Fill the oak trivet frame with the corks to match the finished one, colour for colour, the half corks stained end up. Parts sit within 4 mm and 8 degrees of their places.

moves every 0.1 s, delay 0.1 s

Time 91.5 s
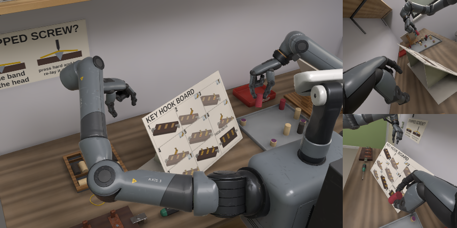C537 R579697542495593464402503520009t516529623i525563625m506545564r487542557e677689517 L462692515521597511431522431038t516491624i527417625m506456575r487460566e463682419

R452479508490515500500 L519472510504495490500
R452479508490515500500 L520473511505495490500
R452478508490515500500 L521474511505494490500
R452477507490515499500 L522475511505494490500
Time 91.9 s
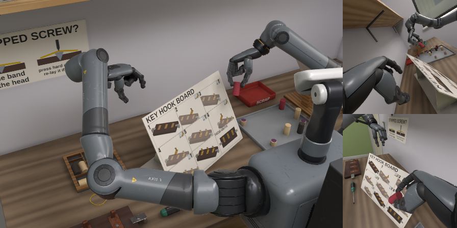C537 R556685546485586450410510543009t516529623i525563625m506545564r487542557e656685528 L472678521534592520442537428038t516491624i527417625m506456575r487460566e463681419

R452478506490516499500 L523476512505494489500e500498498
R453480505490516500500 L524480513505494489500
R453482504490515500500 L524482513505494489500
R453485503489515500500 L525485514505494489500
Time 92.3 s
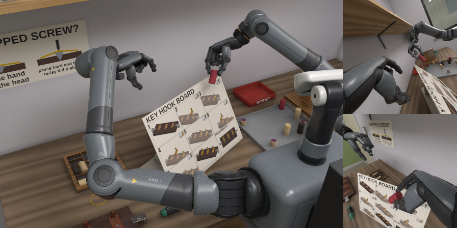C537 R535675548474577442422519560009t516529623i525563625m506545564r487542557e638679531 L482668527546584530456551426038t516491624i527417625m506456575r487460566e463681419

R453490501490515499500 L526490514505494490500
R458497498491514499500t504510498r500501500 L525497514505495491500
R465502495492512500500e479494498 L522502513504496492500
R474507493495508500500 L517506511
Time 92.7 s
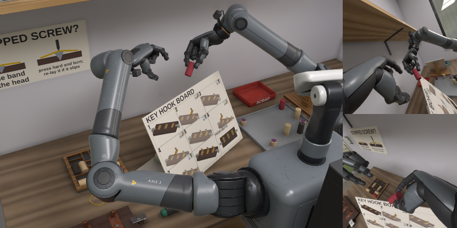C537 R516671547463569437436531571009t517528624i525563625m506545564r486543557e625674530 L493665533554574540470561427038t516491624i527417625m506456575r487460566e463683418

R483508493 L512506507
R492506495 L506504503501500500500
R498503497500501500500
L500500500
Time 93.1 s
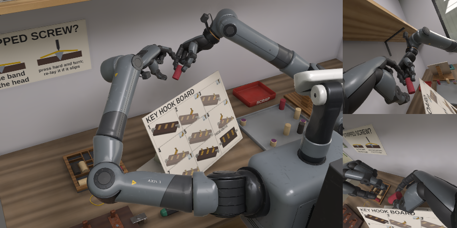C537 R510673545460567437440533573009t517528624i525563625m506545564r486543557e622675530 L498667536555572541472563427038t516491624i527417625m506456575r487460566e463684419

Rt501511497
hold
hold
hold
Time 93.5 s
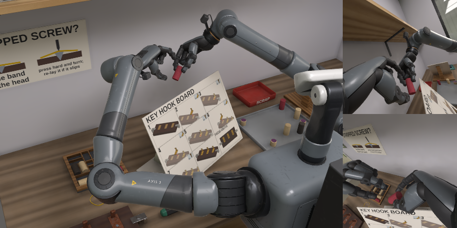C537 R510673545460567438441533574009t516529623i525563625m506545564r486543557e623675530 L498667536555572541472563428038t516491624i527417625m506456575r487460566e463684419

R500500500
hold
hold
L507508505500499499500
L514516511e500503503
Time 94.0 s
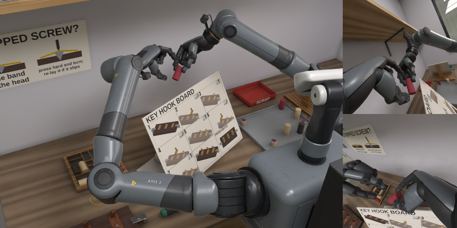C537 R510674545460567438441533573009t516529623i525563625m506545564r486543557e623675530 L499668537556572542473563427038t516491624i527417625m506456575r487460566e463685419

L516517512
L513513509t500499500i500502500
L508509505t500496500i499505500
L503505502
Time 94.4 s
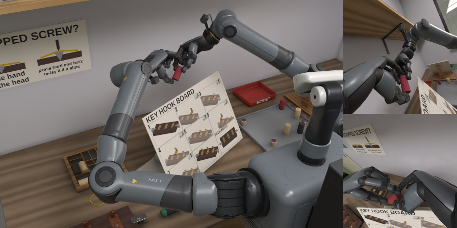C537 R510674545460567437441533573009t516529623i525563625m506545564r486543557e622675530 L504674541556572542473563427036t517490624i527419625m506456575r487460566e463686422

Lt500497500i499505500
Lt500497500i499505500
L501500500i499506500
Rt502507498i499492497 Lt500497500i500500499
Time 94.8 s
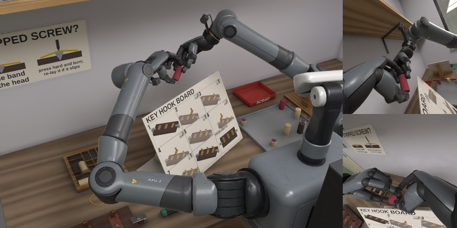C537 R510674545460567438441533573009t516529623i525563625m506545564r486543557e622675530 L504674541556572542473563427030t517487624i526423625m506456575r487460566e463687422

R500499499t501503499i500497499 L499499499t501500500i500502500
R499498499t500499500i500501500 L498498499t501496500i500506499
R499496500t500499500i500501500 L498497499t500493499i499511498m500500497r500500497
R500495501t500498500i500502500 L497497498t500490499i499512498
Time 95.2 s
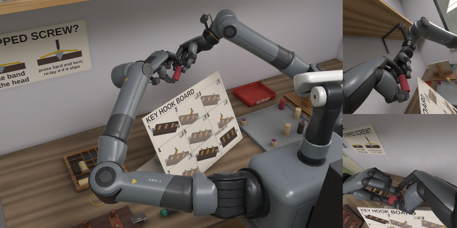C537 R510673545460567438441533573011t516527623i525564625m506545564r486543557e622675530 L504674541556572542473563427029t517486624i526425625m506456574r487460566e463686422

R506494506t500498500i500502500 L493495495m500500497r500500497
R514493512501502499500t500495500i500506500m500500502r500499501 L488493491t502489499m500500497r500500497
R526493518501506496500i501506500m500499505r500499505 L480493487499502503500m500500497r500500497
R536496521502511493500t501497500m500499507r500498506 L473496483497504506500m500500497r500500497
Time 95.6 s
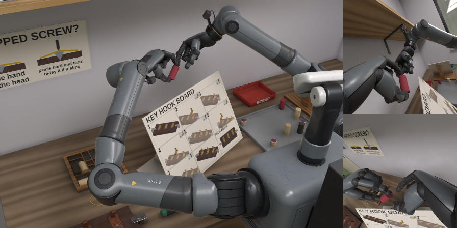C537 R516670550459568440445534576018t516523623i526570625m506544566r487542559e625673530 L498671537555573541471562427028t516486624i526426625m506456569r487460561e463686419

R544501522503514491500m500500507r500498506e533491501 L468500481496505508500e499492493
R548505521503515490500m500500505r500499505 L465505480496505509500m500500497r500499497
R550507518503514489500m500500503 L465509479496505510500
R551510517503514489500m500500502r500500502 L465513480495505509500m500500497
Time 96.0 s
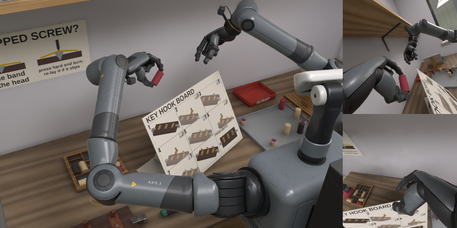C537 R536672560457577453468536587020t517522623i526572625m506544574r487540566e640671530 L483674528547582533459554427028t516486624i526426625m506456566r487459558e463684417

R550512516503514490500 L465515481495505509500m500499498r500499499
R550513515503514490500 L466516482495505509500
R550514515503514490500 L467517482496505509500
R549515516503514490500e530496490 L468519482496506509500e501496501
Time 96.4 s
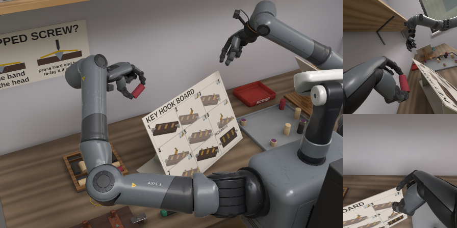C537 R558678567460585466493534594020t517522623i526572625m506544575r487540566e655671527 L468681520539589524447543427029t516486624i526426625m506455564r487458557e463683416

R548517517502514490500 L468521482496505509500
R547518518502514490500 L468522483496505509500
R545520519503514489500 L469525484495505509500
R544521521503514489500 L471525484495505509500
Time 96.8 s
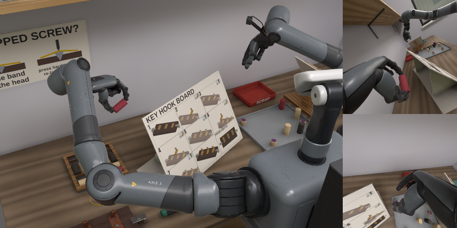C537 R579686575467592477518530594020t517522623i526572625m506544575r487540566e666670523 L454691511528595516436531429029t516486624i526426625m506455564r487458557e463683417

R542522522503514490500 L471526484496504509500
R542523523503514490500 L472527485496504508500
R540525524503514490500 L473529485496504508500
R538527525503514490500e507502496 L474530486497504508500
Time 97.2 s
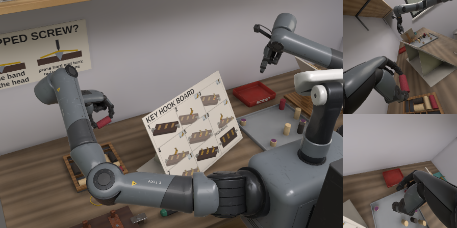C537 R597697586477596487541522589020t517522623i526572625m506544575r487540566e671672520 L441703504517598509429519432029t516486624i526426625m506455564r487458557e463684418

R537529526503514490500 L475532487497505508500
R535530525503514491500 L477533487496504507500
R533534524503514491500 L479534489497503507500e500504502
R531536524503513491500 L481536490497504507500e501506502
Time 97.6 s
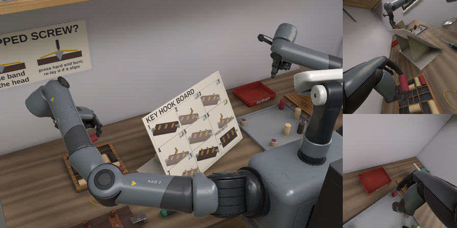C537 R613710598488599495561511578020t517522623i526572625m506544575r487540566e672674520 L431718498507600504424508436029t516486624i526426625m506455564r487458557e463686419

R530539521503512491500 L483538491497503506500e501508503
R527542517503511492500 L486539493498503505500
R521542512502508495500 L489536494
R515538507501504497500 L493532496
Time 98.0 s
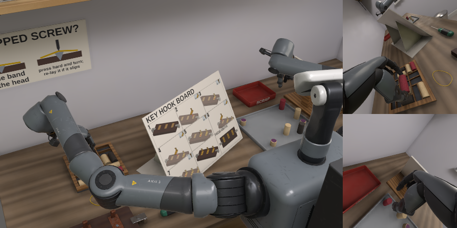C537 R624728606499600499573502568020t517522623i526572625m506544575r487540566e670681522 L424734495501600500421501439029t516486624i526426625m506455564r487458557e464691421

R509529503 L497525498
R504521501 L499517499
R501511500501500500500 L500508500
R500503500
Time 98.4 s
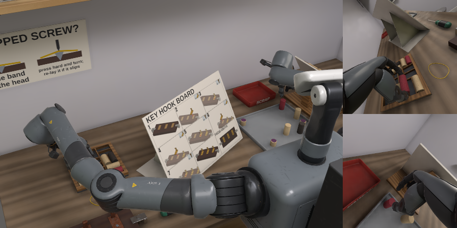C537 R627738607500600500574500567020t517522623i526572625m506544575r487540566e670684521 L423742494500600500421501439029t516486624i526426625m506455564r487458557e464694421

L500500499
hold
R500501499 L500501500
R500510497e501499500 L502508500499499501500
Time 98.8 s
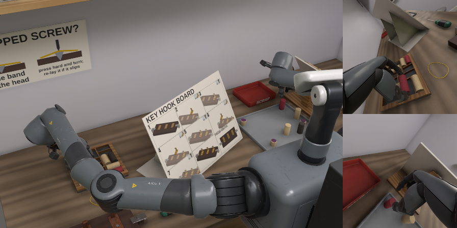C537 R627738607500600500574500567020t517522623i526572625m506544575r487540566e670685521 L423742494500600500421500439029t516486624i526426625m506455564r487458557e464694421

R500520495 L503516500
R500521496 L502517500499499501500
R500518497t500502500i500497500 L501514500
R500512499t500505500i500495500 L501510500
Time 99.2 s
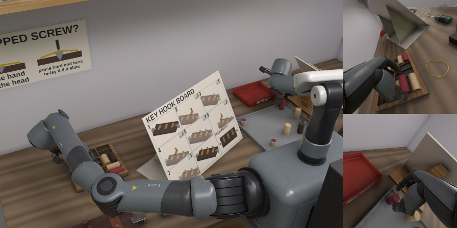C537 R627745605500600500574500567020t517522623i526572625m506544575r487540566e671686521 L424748494499600499422498438029t516486624i526426625m506455564r487458557e464696420

R500506500i500495500 L500506500t502492499i499508499m500500499r500499500
Rt500504500i500495500 L500503500t501497500i500503500m500500499
Rt500503500i500495500 L500502500t500501500i500499500m500500501r500501500
Rt500503500i500495500 Lt500502500m500500501r500501500
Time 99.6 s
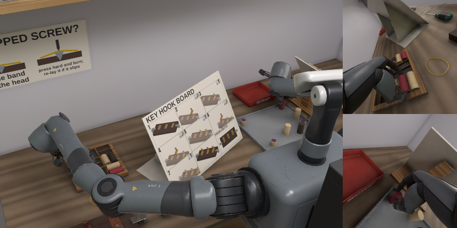C537 R627748605500600500574500567011t517527623i525565625m506544575r487540566e671687521 L424751494499600499421498438030t516487624i526425625m506455564r486458557e465698420

Rt500499500i500498500 Lt500502500i500499500
Rt501504499i500495498m500500499 L500493500t500502500i500498500
R500498500t501508498i500492497m500500497r500500497 L500485500t500505500i501493500m500500501r500500502
R500490500t501511497i499491497 L500475500i501493500m500501505r500501505
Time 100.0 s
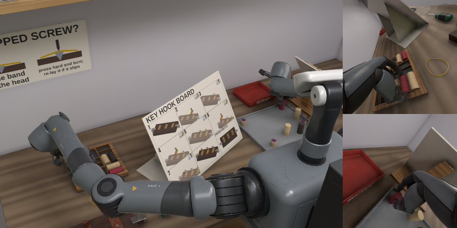C537 R627748605500600500574500567010t517527623i525563625m506544574r487540566e671687521 L424749494499600499422498438033t516489624i526423625m506455564r487458557e464697420

R500480499m500500497r500500497 L501468499t501502500m500500506r500501505e497486497
R499468499m500500497r500500497 L502463500m500500506r500501506e498484496
R497458498i499491497m500500497r500500497 L504461501m500500505r500500505e498484498
R490453495499498502500t502509498m500500497r500500497 L507461504501500499500t500499500m500500504
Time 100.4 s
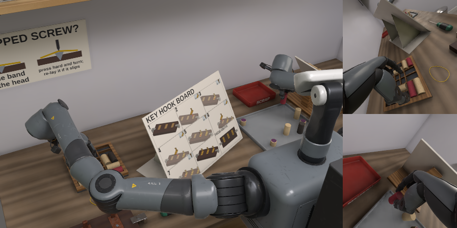C537 R626735605500600500574500567008t516528623i525563625m506544570r487540561e671682521 L425733494499600499422498438039t517492624i527417625m506456572r487460565e463690419

R482453492499495504500 L509462505501499497500r500500502
R477455487498492505500m500500497r500501497 L512464507502498496500
R473459482497489507500 L515465508502497495500
R470462479497487508500m500500497 L519467510502497495500
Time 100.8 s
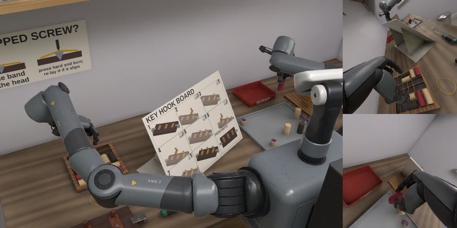C537 R618717600494600498568506573009t516528623i525562625m506544567r487541558e672678520 L429719497503600501423503436038t517491624i527417625m506456574r487460567e463687419

R469465477497487509500r500501499 L520468511503497495500
R467468476497487509500e500486498 L522470512503497494500
R465471475497486509500t503509498m500501499r500501499 L523471513503497494500e499492499
R463472476497486510500 L524473514503497494500
